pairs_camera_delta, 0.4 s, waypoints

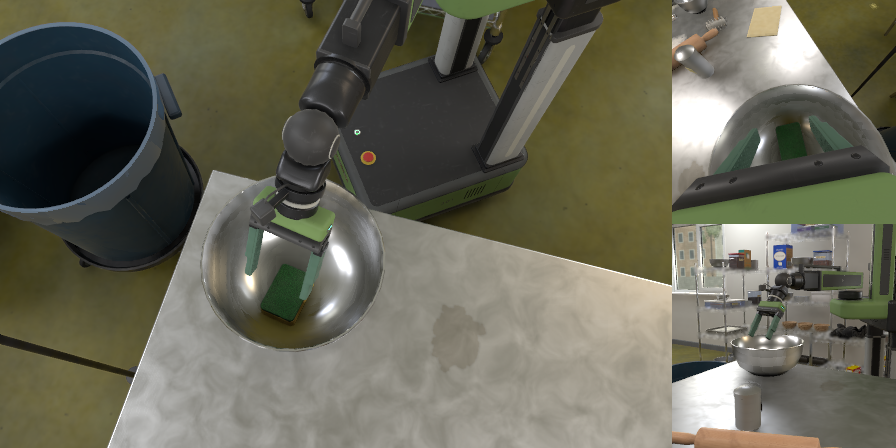R -89 84 916, -22 77 60, -91 -38 15, 84. Camera 1053, -1 -33 -94

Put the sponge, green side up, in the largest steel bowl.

done
